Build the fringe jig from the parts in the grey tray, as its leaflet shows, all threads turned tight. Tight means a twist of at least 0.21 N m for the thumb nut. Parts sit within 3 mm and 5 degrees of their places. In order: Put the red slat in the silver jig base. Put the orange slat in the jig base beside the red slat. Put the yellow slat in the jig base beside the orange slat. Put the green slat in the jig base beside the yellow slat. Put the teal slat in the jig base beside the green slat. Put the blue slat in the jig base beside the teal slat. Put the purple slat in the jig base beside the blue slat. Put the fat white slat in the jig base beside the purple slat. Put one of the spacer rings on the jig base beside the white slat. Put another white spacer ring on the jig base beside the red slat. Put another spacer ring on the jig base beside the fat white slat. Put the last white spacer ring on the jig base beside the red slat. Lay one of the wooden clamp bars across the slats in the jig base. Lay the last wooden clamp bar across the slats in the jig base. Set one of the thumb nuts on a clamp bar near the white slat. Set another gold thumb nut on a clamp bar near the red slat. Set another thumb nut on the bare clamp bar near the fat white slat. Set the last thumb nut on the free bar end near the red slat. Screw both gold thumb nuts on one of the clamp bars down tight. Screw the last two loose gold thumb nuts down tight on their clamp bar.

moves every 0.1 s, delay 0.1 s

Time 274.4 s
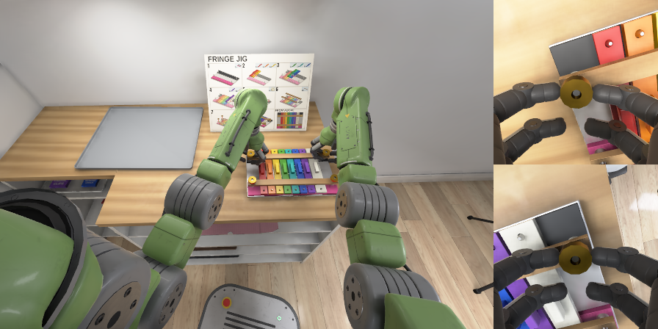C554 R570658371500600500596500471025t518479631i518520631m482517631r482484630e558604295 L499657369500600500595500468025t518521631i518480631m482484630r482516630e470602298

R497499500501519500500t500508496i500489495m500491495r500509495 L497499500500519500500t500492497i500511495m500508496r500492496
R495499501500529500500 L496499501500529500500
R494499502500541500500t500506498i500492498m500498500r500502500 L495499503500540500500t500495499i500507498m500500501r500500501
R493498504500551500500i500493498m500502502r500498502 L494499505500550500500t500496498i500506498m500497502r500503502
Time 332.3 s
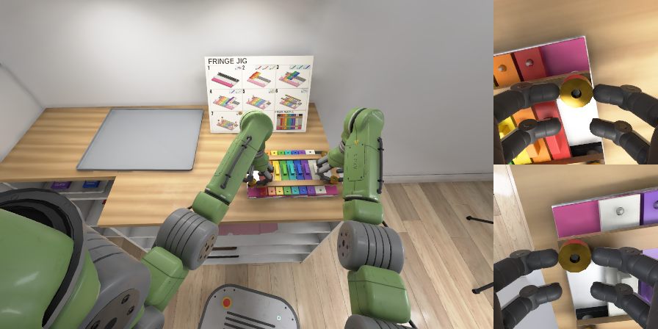C554 R571660351500600500402500479027t518478630i518522631m482521631r482479631e557612277 L501660349500600500401500486027t518522631i518478631m482479630r482521631e466611281

R492499495500441500500e498503499 L491499496500438500500e496505496
R492499494500442500500e498503499 L492500494500438500500e496505495
R494499492500442500500 L494499492500438500500e497505494
R496500490500441500500e499497495 L495499490500438500500e497505494
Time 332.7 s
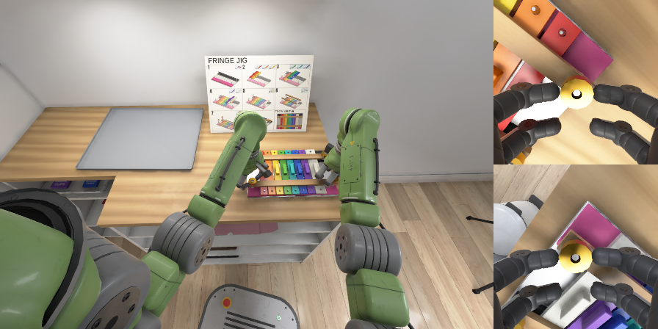C554 R568659349500600500450500413027t518478630i518522631m482521631r482479631e555613274 L498659347500600500448500414027t518522631i518478631m482479630r482521631e464613279

R498499490500441500500e499500496 L497499489500438500500e497504493
R499500490500441500500e499504497 L499500489500438500500e498503494
R501499490500441500500e500504497 L502499490500438500500e499503495
R503499491500441501500e500504497 L504500491500437500500e500503496
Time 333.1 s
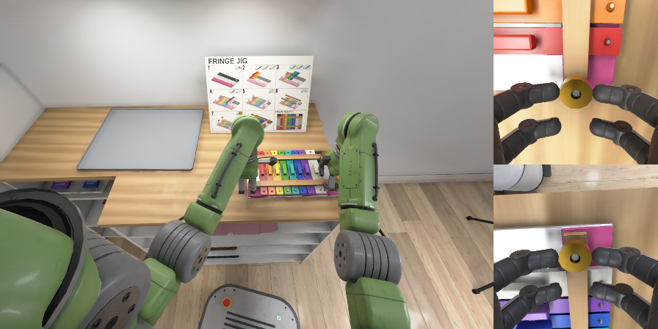C554 R568659345500600500532500405027t518478630i518522631m482521631r482479631e555614271 L497659343500600500534500406027t518522631i518478631m482479630r482521631e463614276

R505500491500442501500e501503498 L506500492500438500500e501501498
R507499493501442500500e502502498 L507499493499442500500e502498499
R507500494501441500500e501502498 L504499496500462500500e501498500
R507499496500445500500 L501499498500485500500
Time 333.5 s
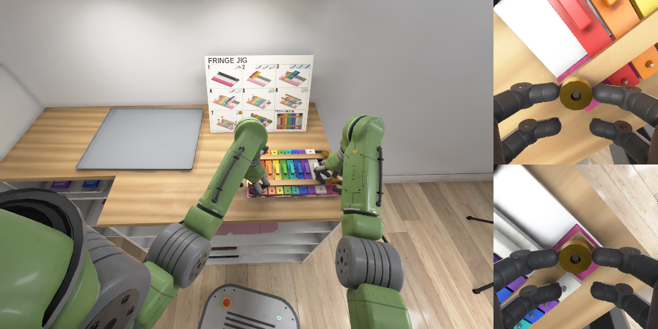C554 R571659343500600500592500460027t518478630i518522631m482521631r482479631e555615269 L499659341500600500589500455027t518522631i518478631m482479630r482521631e463614275

R505499498500464500500 L500500499
R502499499
hold
hold
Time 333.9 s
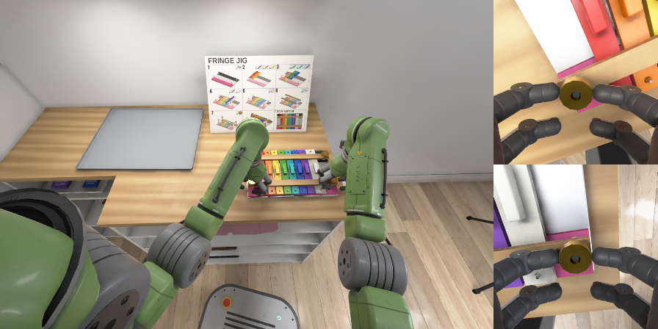C554 R572659342500600500600500491027t518478630i518522631m482521631r482479631e556614269 L500659341500600500590500457027t518522631i518478631m482479630r482521631e463614275

R499499499500502500500t500503500i500497500m500497500r500503500 L499499499500501500500t500497500i500503500m500502500r500497500
R499499499500503500500t500505500i500495500m500495500r500505500 L499499499500503500500t500495500i500505500m500505500r500495500
R499499499500504500500i500495500m500495500e500497501 L499500499500505500500i500505500
R499499499500506500500t500499500i500500499m500495500r500505500e500496501 L498500499500506500500t500501499i500500499m500505500r500495500
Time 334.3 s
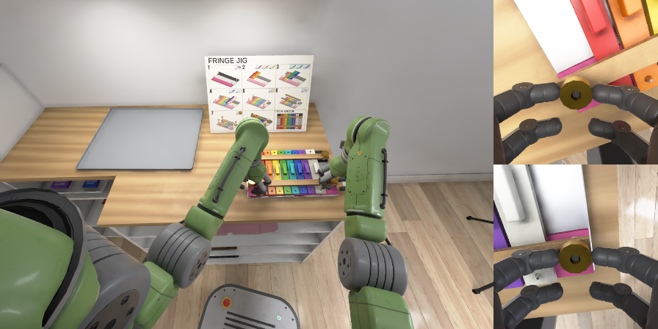C554 R572659342500600500599500487023t518481631i518520631m482518631r482482631e556614269 L499659341500600500589500454023t518519631i518480631m482482630r482518631e463614275

R498500499500510500500t500501499i500496498m500498499r500502499 L498500500500509500500t500500499i500504498m500501499r500498499
R497500500500514500500t500504497i500492496m500495497r500505497 L497500500500514500500t500497497i500508496m500504497r500495497
R496499501500524500500t500507496i500488495m500492495r500508495 L497499502500524500500t500493497i500511495m500507496r500493495
R495499501500534500500i500489495r500507496 L496499503500534500500r500493496
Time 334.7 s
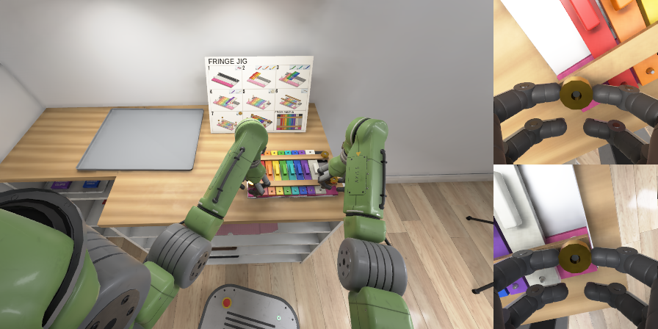C554 R571660342500600500596500472022t518481630i518519630m482514629r482486629e556614269 L499660341500600500580500440022t518519630i518481630m482485628r482514629e463615275

R493499503500546499500t500508497i500488495m500494497r500506498 L496499505500546500500t500492498i500512496m500506498r500494498
R493499505500555499500m500497499 L496499506500554499500t500492497i500512495m500504499
R494499507500559500500 L497499508500559499500
R495499507500560500500 L499500509500559500500e503502508
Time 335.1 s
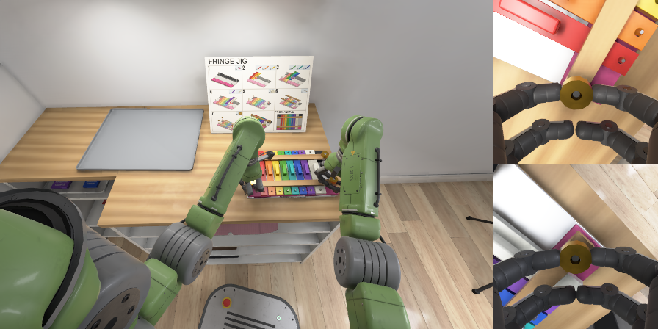C554 R569660344500600500556500417021t518482630i518518631m482507626r482493626e555618272 L497660343500600499525499403021t518518631i518482631m482492626r482507626e464618278

R497499508500560500500e500505507 L501500508501559500500e503499508
R499500509501560500500t501506497i500489495m500500501r500499501e500499506 L502499508500559500500i500511496m500500501e504499508
R501499508500560500500i500490496m500501502e500496504 L504499507500560500500t500494497i500510496m500499501r500501501e505500509
R503499508500560500500t500505498i500491496m500502501r500498501e501496505 L506500506500560500500i500509496m500498501r500502501e505501508
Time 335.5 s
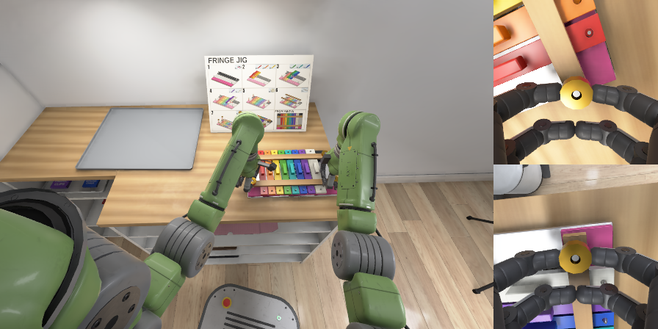C554 R568659348500600500464500407021t519482630i518518631m482508627r482492627e555617275 L498659347500600499435500424021t518518631i518482631m482492627r482507626e465617281

R505500507500560500500t500505498i500492497m500502501r500498501e502496505 L507500504501559500500t500495498i500508496m500497501r500503502e505501507
R507499505500561500500t500504498m500503501r500497501e502496504 L508500503500559500500i500507497e505501506
R508500503500561500500i500493497e502497504 L509500501500559500500t501496498m500498501r500502501e505501505
R508500502500560500500 L509500499500560500500t501495498i500508497
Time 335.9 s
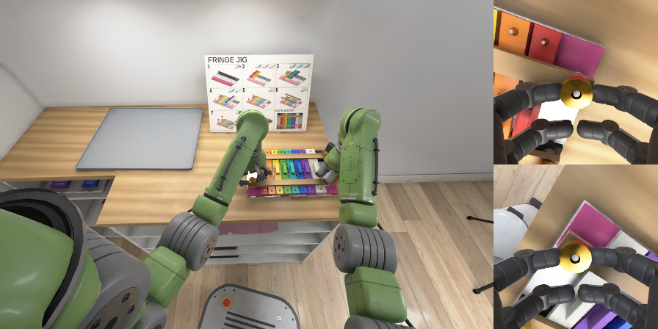C554 R570658351500600500410500457021t519481631i518518631m482510628r482490628e556615277 L501658349500600500401500487021t518519631i518482631m482490628r482510628e467617283

R509500500500560500500t500505498i500491497m500499500r500501500e503502504 L508500497500560500500i500509496m500501500r500499500e504501501
R509499498500560500500t500507497i500490495m500497498r500503499e503500502 L508500495500559500500t500493497i500510495m500502499r500498499e503500499
R508499496500560500500i500488495m500496498r500504498e502498501 L507500493500559499500i500511495r500497498e501500497
R507500494500560500500 L505500492500560499500m500502499e500500496
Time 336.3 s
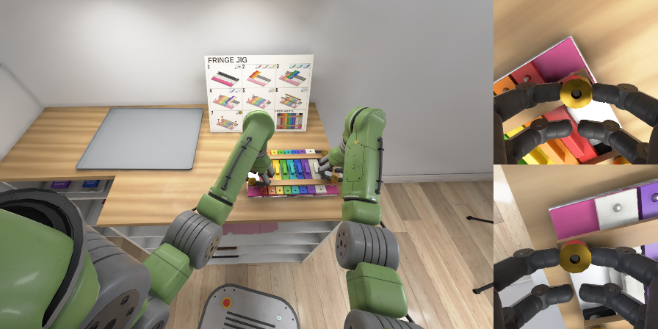C554 R574659351500600500413500549021t519481630i518518631m482508627r482492627e558616278 L505659347500600500432500574021t519519631i518482631m482491627r482509627e468618283

R506500493500561500500i500489495m500499500r500501499e502504500 L503499491500560500500r500499499e500500495
R505500491500561500500i500490495m500501500r500499500e502501499 L502500490501559500500e499502494
R503499490500560500500t500506497i500491496m500501501r500498501 L500500490500559500500e498501493
R501499490500560499500i500492496m500502501e500505497 L498500490500559500500t500494498i500510496m500499501r500501501e497500493
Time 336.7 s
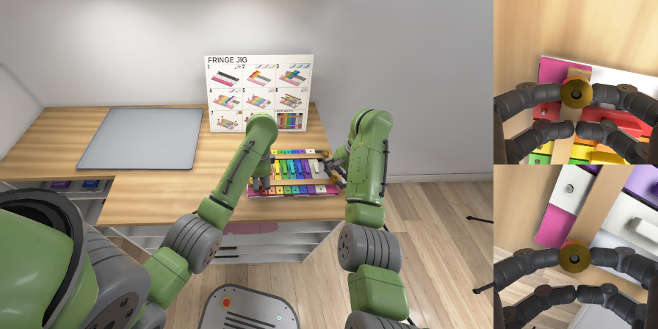C554 R577659348499600500471500596021t519481630i518518631m482508627r482492627e559618276 L506659344500600500500500600021t519518631i518482631m482492627r482508626e467618280

R499500490500560499500t500505498r500498501e499506494 L496500491500560500500i500509496e496499493
R497500490500560500500i501492497e499502496 L494500492500560500500t500495498m500498501r500502501e496504494
R494500491500560500500i501492497e499500497 L492500493500559500500i500508497r500502501e497510497
R494500493500556500500i501491496 L492500495500555500500m500498501
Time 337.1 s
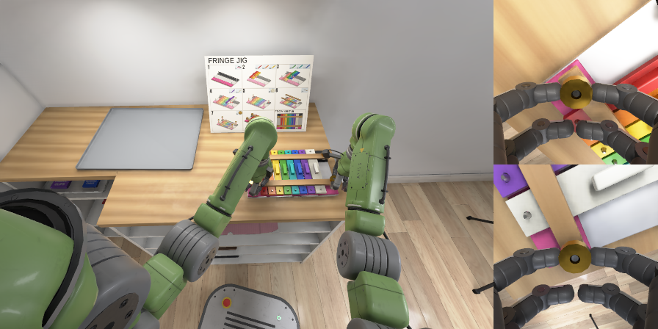C554 R576659344500600500562501578021t519481631i518518631m482509627r482490627e558619273 L504659341500600500582500557021t519519631i518482631m482490628r482509627e466619278

R495499495500536500500i501491496r500501500 L495500497500536500500t499496498
R497499498500514500500t500506497i501491496m500499500 Lt499495498m500499500
R499500499i501490495 L499500500499502500500i501509496m500500499
Ri501490495 Li501510496m500501499r500499500
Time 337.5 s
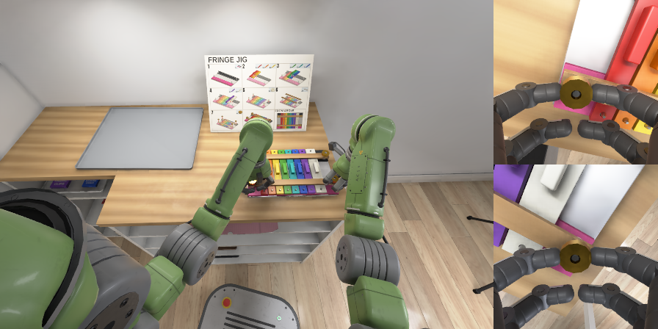C554 R575658343500600500584500554021t519482630i518518631m482509627r482491627e558620272 L503659340500600500596500529021t518518631i518482631m482489628r482510628e465621277

Ri501490496 Lt500494497i501510495m500502499r500498499
Rt500504498i501493497 Lt500495498i500508496
R499499500500499500500t500501499i500497499 L500500499500499500500t500498499i500503499m500501500r500500499
R500499500500495500500t500499500i500501500m500501500r500499500 L500500499500495500500t500501500i500499500m500498500r500502500
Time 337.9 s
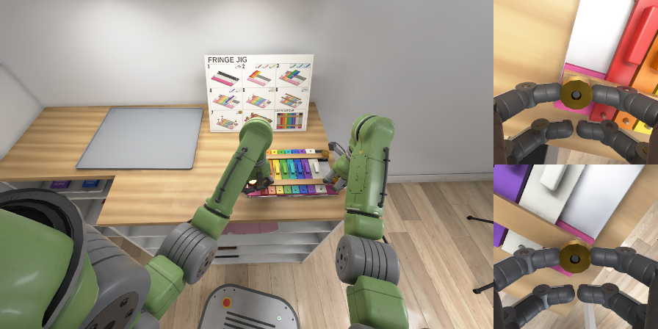C554 R575658343500600500584501555021t519481630i518519631m482508627r482491627e558620272 L503659340500600500596500529021t518519631i518481631m482491627r482508627e465621277

R501500501500484500500t500499500i500501500m500502500r500498500 L502500500500484500500t500502500i500499500m500497500r500503501
R503500502500472500500t500498500i500502500m500503500r500497500 L504500501500472500500t500502500i500498500m500496501r500504501
R504499504500457500500t500498500i500502500m500503500r500497500e502497504 L505499503500457500500t500502500i500498500m500496501r500504501
R504499506501446500500t500496500i500504500m500507501r500493501 L506499505500446500500t500504500i500496500m500495501r500505501
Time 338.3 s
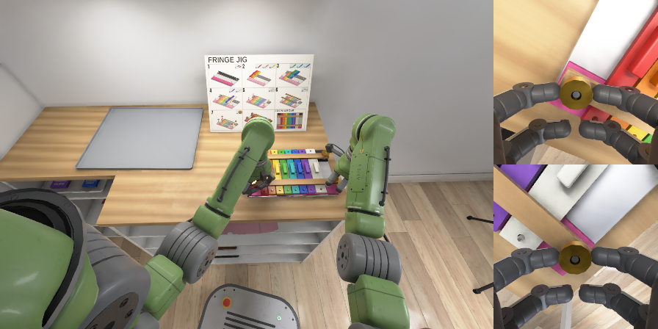C554 R576659345500600499548501588027t519478631i518522631m482511627r482488627e558619273 L504659341500600499571500570027t518522631i518478631m482487628r482513628e466619278

R503499508501441500500i500503499m500509502r500492502 L505499507501441500500t500504500
R501499508500440500500t500499500i500501499m500508502r500492502 L504499507501440500500t500501500i500499500m500495501r500505501
R498499508500440500500t499502500i500498499m500506502r500495502 L501499508501440500500t500499499i500501499m500495501r500505501
R496499508501441500500i500498500 L499499508500441500500t500497500r500505502
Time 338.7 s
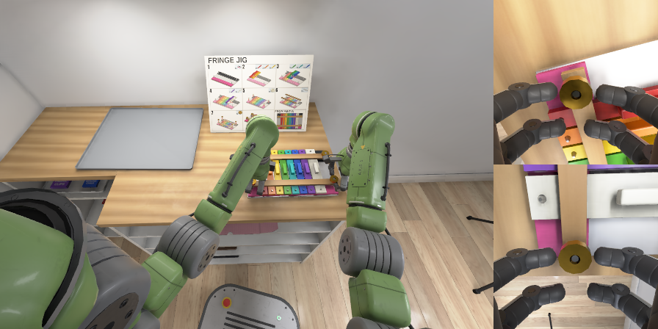C554 R576659348500600499465500594029t519477631i518523630m482520630r482480630e559615275 L506659345499600500493500600030t518523630i518477631m482481629r482518629e467613279

R495498507501441500500r500498501 L497499508500441500500i500502499m500497501
R494499506500440500500 L496499508500440500500m500498501e500494505
R492499505500440500500e499493503 L494499507501440500500i500501500r500501500e499499505
R491499503500440500500e498499503 L492499505501440500500t501500500m500499501r500501500e498499503
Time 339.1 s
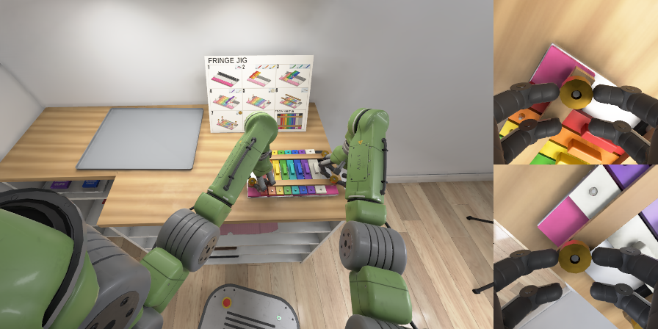C554 R574660351500600500407500536027t518478631i518522631m482521630r482479630e558612277 L504660348500600500420500560027t518522631i518478630m482479630r482521630e467610281

R490499501500440500500e498502503 L491500503500440500500e497500501
R490499499500440500500 L491500501500440500500e497502501
R490499497501440500500e498497499 L490500500500440500500e497503499
R491499495501440500500e498500498 L490499498500440500500e496502498
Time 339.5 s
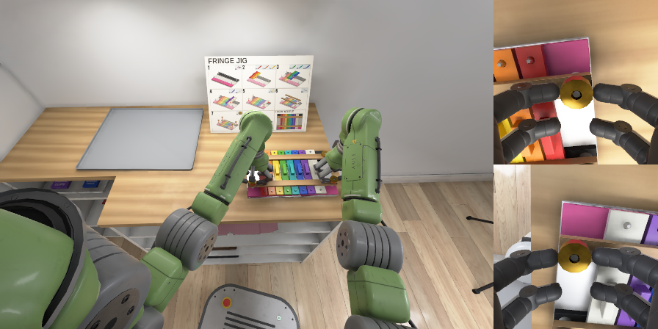C554 R571660351500600500408500462027t518478631i518522631m482521630r482479630e556612276 L501660349500600500401500489027t519522631i518478630m482478631r482521630e466611281

R492500492500440500500e498504498 L491499495500440500500e496504496
R494499491500440500500e498503498 L492499494500440500500e496504495
R496499491500440500500e499503497 L493500493500440500500e496504494
R497499490500440500500e499503498 L495499492500440500500e497504494
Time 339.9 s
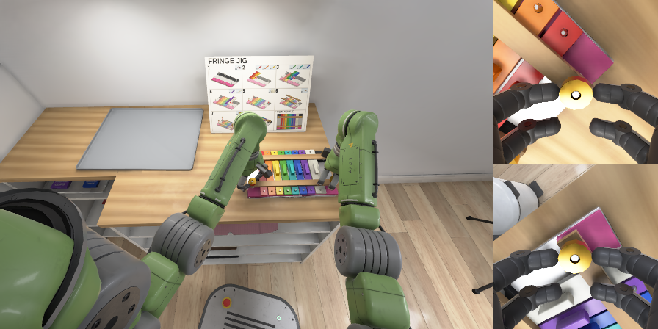C554 R568660348500600500479500402027t518478631i518522631m482521630r482479630e555613274 L497660347500600500452500412027t519522631i518478631m482478631r482521630e464612279

R499500489500440500500 L497500490500440500500e497505494
R501499490501440500500e500498494 L498499489500440500500e498504494
R504499491500440500500e500500496 L501499490500440500500e499503494
R505500491500440500500e501503499 L502500490500439500500e499503495
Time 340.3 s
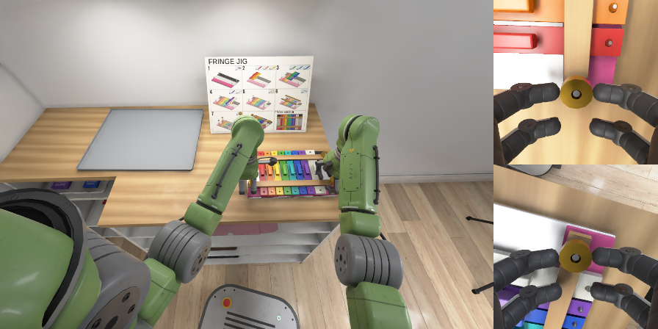C554 R569660344500600500560500420027t518478631i518522631m482521630r482479630e555614270 L497660343500600500535500406027t519522631i518478631m482478631r482521630e463614276

R507500493500440500500e501503498 L505500492500440500500e500502497
R507500495500444500500 L506500493500444500500e501502498
R505499497500464500500e501497499 L504499496500464500500e502501500
R502499498500486500500 L501499498500485500500
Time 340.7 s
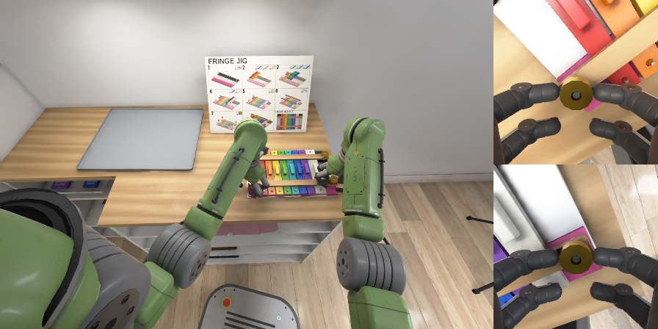C554 R571660343500600500595500470028t518478631i518522631m482521630r482479630e555614269 L499660341500600500583500445027t519522631i518478631m482478631r482521630e463615275

hold
hold
R499499499500502500500t500503500i500497500m500498500r500502500 L499500499500502500500t500497500i500503500m500503500r500497500
R499499499500503500500t500505500i500495500m500496500r500505500 L499499499500504500500t500495500i500505500m500505500r500495500
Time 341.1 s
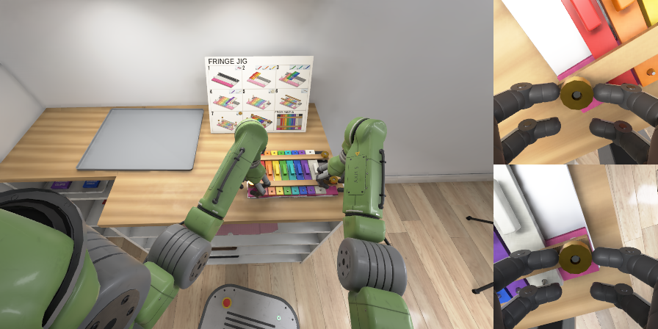C554 R571660342500600500596500471027t518479631i518521631m482521630r482479630e555614269 L499660341500600500584500446027t519521631i518479630m482479631r482521630e463615275

R499499499500504500500i500495500 L499499499500505500500t500495500m500505500
R499499499500506500500t500499500i500500499m500496501r500505501 L499499500500506500500t500501500i500501500m500505500r500495500
R498500500500510500500t500500499i500497499m500499500r500501500 L498500500500509500500t500499498i500504498m500502499r500498499
R497500500500514500500t500503498i500493497m500496498r500504498 L498500501500514500500t500496497i500508496m500505497r500495497
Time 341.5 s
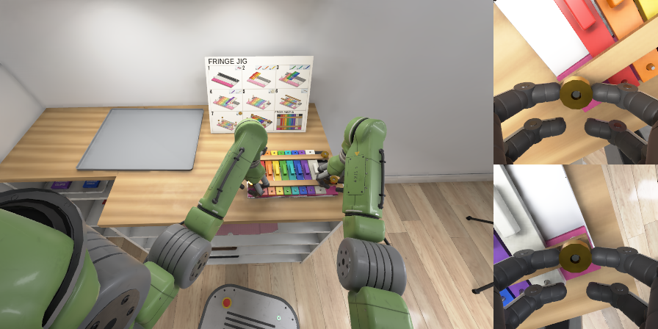C554 R571660343500600500592500460024t518480631i518520631m482517631r482484631e555614269 L498660341500600500577500437023t519520631i518481631m482485630r482515630e463616275

R496500501500524500500t500506496i500489495m500493495r500507495 L497499502500524500500t500493496i500511494m500508495r500493495
R495499502500534500500t500507496i500489494m500492495r500508495 L496499503500534500500m500507496
R494499504500545500500t500508497i500488495m500493497r500507497 L496499505500545500500t500492497i500512495m500506498r500494498
R494499505501553500500 L497499507500553500500
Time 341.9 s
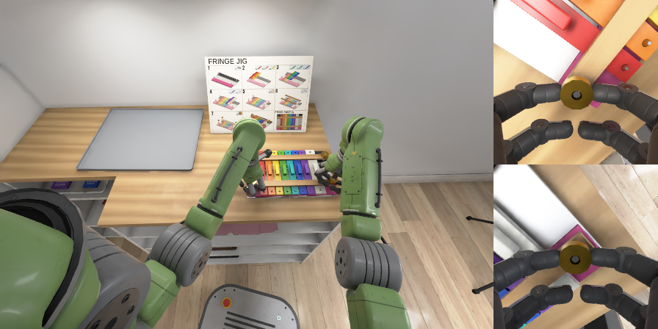C554 R569660344500600500566500425021t518481630i518519630m482509626r482491626e555616270 L497660342500600500543500410021t519519630i518482630m482492626r482509626e463617276

R495499507501557500500m500498500r500502500 L498499508500558500500e502502507
R497499508500558500500i500488495 L500499508500558499500
R499499508500557500500 L502499508500558500500
R500499508500557500500e501501510 L503499507500558500500i500511495m500499500r500500501e504499509
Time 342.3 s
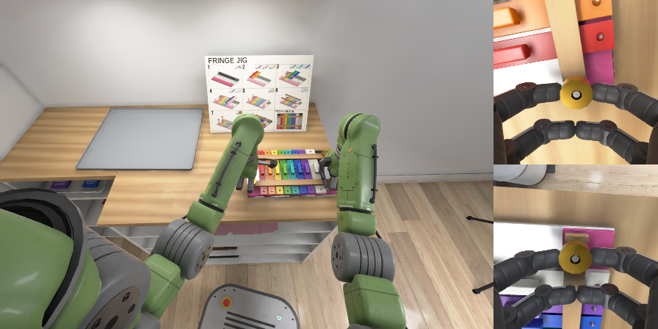C554 R568659347500600500491500400021t518482631i518519631m482508626r482493626e555619274 L497659346500600500463500407021t519519631i518482631m482493626r482507626e464618280

R502499507500558500500t501506497i500489495m500501501r500499501e501497506 L505499506500558500500t499494497i500510496m500499501r500502501e504499508
R504499507500558500500r500498501e501495504 L506500505500558500500i500509496m500498501e505500507
R506500505500558500500t500505497i500490496m500502501e502496505 L507500503500558500500t500495497i500508496m500497501r500503501e505501506
R507500504500557500500i500491496m500502501r500498501e502496504 L508499502500558500500t500495498i500507497m500497501e505501505
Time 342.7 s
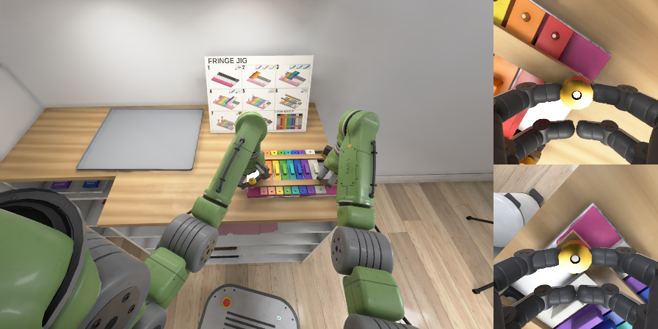C554 R570660350500600500421500439021t519481631i518518631m482509627r482491627e556618277 L500660349500600500407499464021t518519631i518482631m482491627r482509627e466618282

R508500503500557500500i500492497m500502501r500498501e502497503 L508499500500558500500r500502501e504501504
R508499501500558500500i500491496r500499500e502497503 L508499498500558499500i500509496m500501500r500500501e504500502
R508499499500558500500t501506497i500490495m500499499r500501499e502497502 L508500496500558499500t500494497i500510495m500502499r500498499e503501501
R508499497500558500500t501507497i500489495m500498499r500502499e502497501 L507500495500558500500t500493497i500511495m500503499e503502499
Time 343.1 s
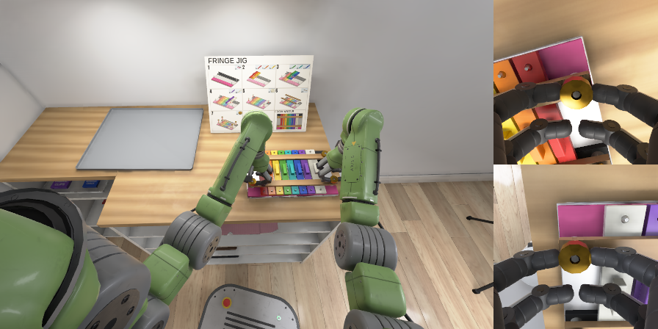C554 R573660351500600500401500517021t518481630i518518631m482510627r482490627e557617278 L503660348500600500411500545021t518519631i518482631m482490628r482510628e468618283

R508499495500558500500i500488495m500497499r500503499e502498499 L506499493501558500500e502501498
R507499494500557500500t500508496 L505499492500558500500m500501500e501501497
R505499492500557500500e502504500 L503499491500558500500e500500496
R504499491500558500500t499507497i500489495r500499500e501501499 L501500490500558500500e499500495
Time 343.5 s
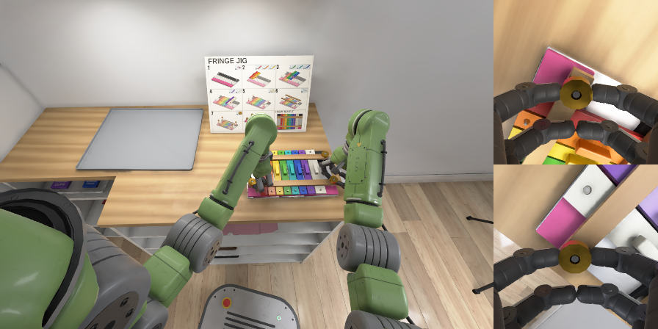C554 R576659349500600500445500584021t519481630i518518631m482508626r482493626e559617277 L506660345500600500473500596021t518518631i518482631m482492627r482509627e468618281

R502499491500558500500t500506497i500490495m500501500 L500500490500558499500t500495497i500509496m500499501r500501501e497499494
R500500490500558499500i500491496m500502501r500498501e500504498 L498500490500558500500m500498501e497500494
R498500490500557499500t500505497m500503501r500498501e499507494 L496500491500558500500i500508497r500502501e496499494
R497500490500557500500t500505498i500492497e498504492 L494499492500558500500t500495498e496501494
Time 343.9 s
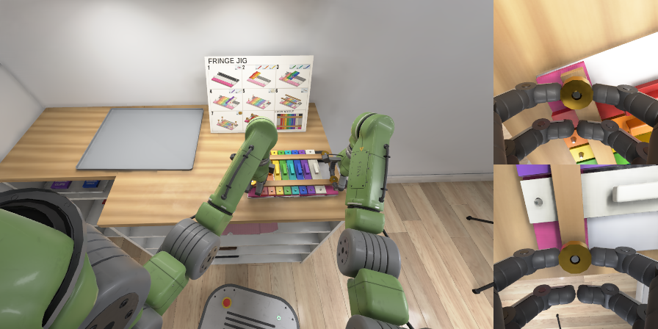C554 R577660346500600500524500597021t519481631i518518631m482509627r482491627e558620274 L505660342500600500552500585021t518519631i518481631m482491628r482509628e467619278

R495499491500558500500e499501496 L493499493500558500500e497507496
R494499493500554500500t500506498i500490496m500499500r500501500 L492500495500554500500i500509496
R495500495500535500500t500507497i500489495m500498499 L494500497500535500500
L497500499500514500500t500494497m500501500r500499500
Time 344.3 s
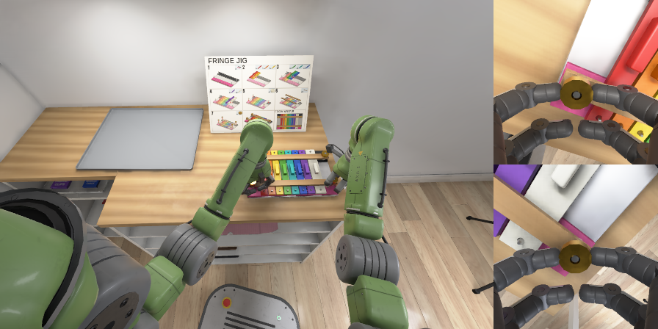C554 R575660343500600500582500557021t519482631i518519631m482509627r482491627e558621272 L503660340500600500596500529021t518519631i518482631m482490628r482510628e465621277

R499500499500502500500t500506497 Lm500501499r500499499
Ri501490495 L500499499i500510496r500498499
Ri501490496m500501501r500499500 Lm500501499
Rt500504498i501492497 Lt500495498i500508497r500499500
R500499499500499500500t500501499i500497499m500501500r500499500 L500499499500498500500t500498499i500503499r500501500
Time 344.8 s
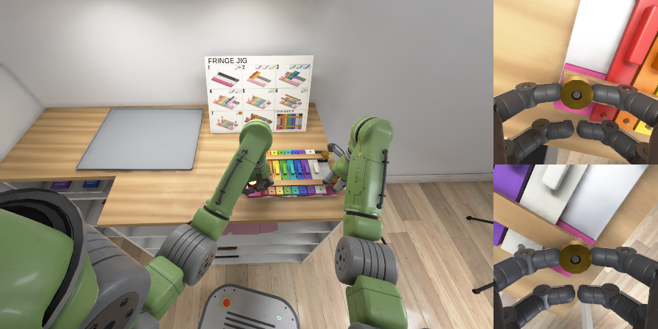C554 R575660343500600500582500557021t519481631i518519631m482509627r482491627e558621272 L503660340500600500596500529021t518519631i518482631m482491627r482509627e465622277

R500499500500495500500t500499500i500501500 L500500499500495500500t500501500i500499500m500499500
R501500501500484500500t500499500i500501500m500501499r500499500 L502500500500485500500t500501500i500499500m500498501r500503501
R502500502500471500500t500498500i500502500m500502500r500498500 L504500501500472500500t500502500i500498500m500497501
R504499504500458500500t500498500i500502500m500503500r500497500 L505499503500457500500t500502500i500498500m500496501r500504501
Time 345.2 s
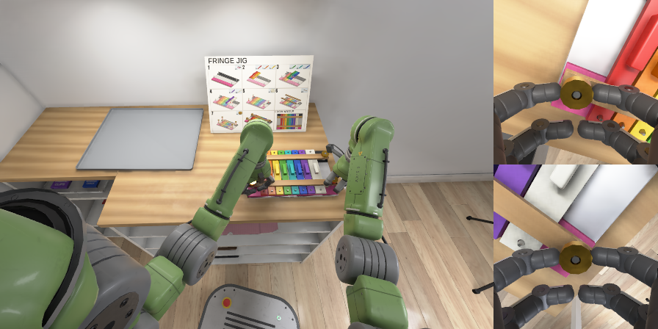C554 R575660344499600500568500573025t519480631i518521631m482510626r482490627e558620272 L503660340500600500587500549025t518521631i518480631m482490628r482511628e466620277

R504499506500448500500t500496500i500504500m500507501r500493501 L506499505500447500500t500505500i500496500m500495500r500505500
R503499508501442500500t500498500i500504499m500508502r500491502 L505499506500443500500
R501499508501441500500t500500499i500502499m500508503r500492503 L504499507500442500500t500502499m500497500r500503500
R499498508500441500500t500501500i500499499 L501499508501441500500t500498499i500501499m500494501r500505501
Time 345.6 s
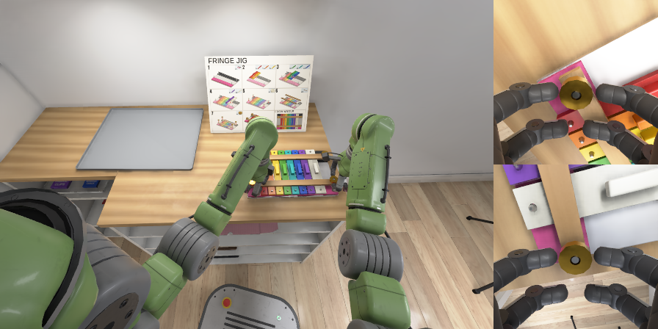C554 R577660347500600500496500600031t519477631i518525631m482518628r482482629e559616274 L506660343500600500527500596033t518525631i518476631m482485628r482515628e467615279

R496499508500442500500t500501500i500497500m500504502r500497502 L499500508501441500500m500494502r500505502
R494499507500442500500 L497500508500442500500m500495502r500505502
R493499506501441500500 L496499508500442499500t500499500i500501500m500497502r500503502
R493499504501441500500 L494499507501442500500i500501500e500496505
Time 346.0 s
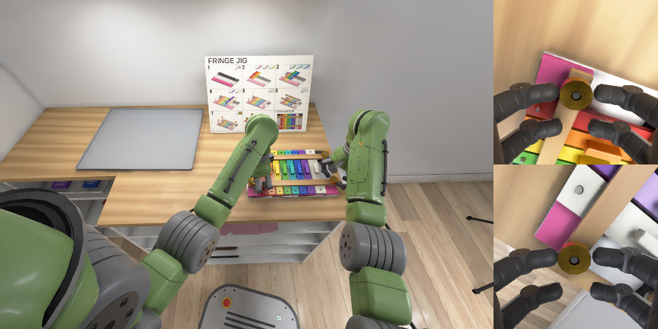C554 R575660350500600500423500564028t519478631i518522631m482521630r482479631e558612276 L505660347500600500446500584029t518523630i518478630m482480630r482521630e467610281

R492499503500442500500e499494500 L493499505501441500500t500499500e499500504
R491499501500442500500 L492499503500442500500e499502503
R490499499500441500500e498496500 L491500502500442500500e497501501
R490499497500441500500e498500499 L491500500500442500500e497501500
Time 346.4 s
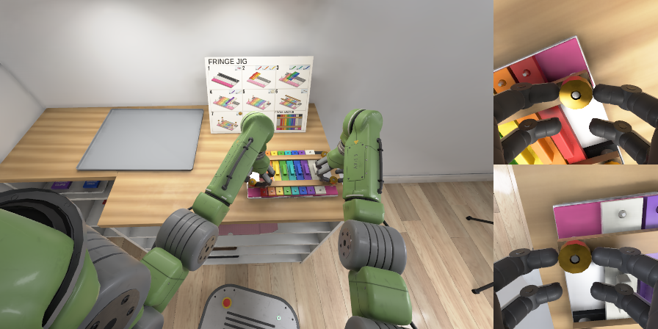C554 R572661351500600500401500485028t519478631i518522631m482521630r482479631e557610276 L502661349500600500401500517027t518522630i518478631m482479630r482521630e466611281

R491499495500442500500e498503500 L490500498500441500500e496503498
R492499494501442500500e498503499 L491498496500441500500e496504497
R494499492501441500500e498503497 L492499495500441500500e496505496
R495499491500441500500e499503497 L493499493500441500500e496504495
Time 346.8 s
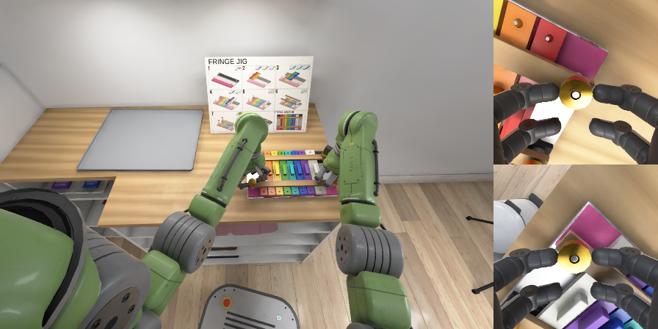C554 R568660349500600500445500417028t519478631i518522631m482521630r482479631e555611274 L498661348500600500422500438027t518522630i518478631m482479630r482521630e465612280

R497500490500442500500 L494499492500442500500e496504494
R499500490500442500500e499498495 L496500491500442500500e497504494
R501499490500441500500e500500497 L498500490500441500500e498504494
R502500490500441500500e500503498 L500500490500441500500e498505494
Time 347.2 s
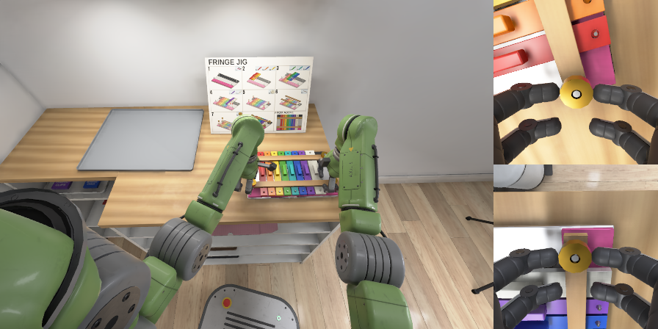C554 R568661345500600500535500406028t519478631i518522631m482521630r482479631e555612271 L497661344500600500505500400027t518522630i518478631m482479630r482521630e463614277

R504499491500441500500e500503497 L501499491500442500500e499503495
R506499493500441500500e501503498 L503500491500442500500e500501496
R507499494500445500500 L505500492500445500500e501500497
R505500496500465501500e501497498 L504499495500464500500e501500499
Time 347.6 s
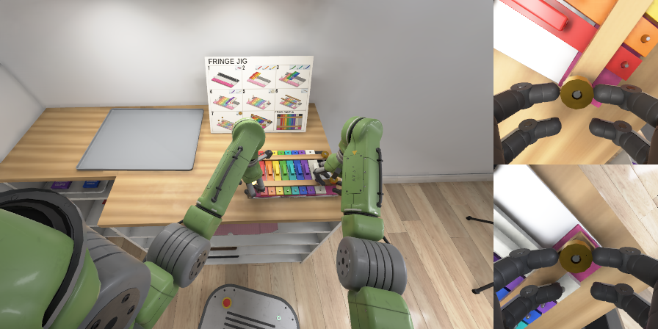C554 R570661343500600500588500453028t519478631i518522631m482521630r482479631e555612268 L498661341500600500569500427027t518522630i518478631m482479630r482521630e463615275

R502499498500486501500
Re499481497
R499499500 L499500499500500500500
Re498481497
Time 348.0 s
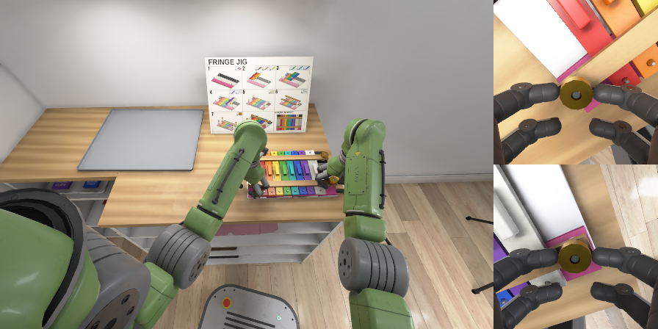C554 R571661343499600500593500464028t519478631i518522631m482521630r482479631e555612268 L498661341500600500577500437027t518522630i518478631m482479630r482521630e463615274

hold
Re499480496
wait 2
R499499499500501499500t500506500i500495500m500495500r500505500 L500499500500501500500t500495500i500505500m500505500r500495500
R499499499500503499500 L499499500500503500500
R499499499500505500500i500499500r500505500 L499499500500505500500t500500501i500502500r500495500
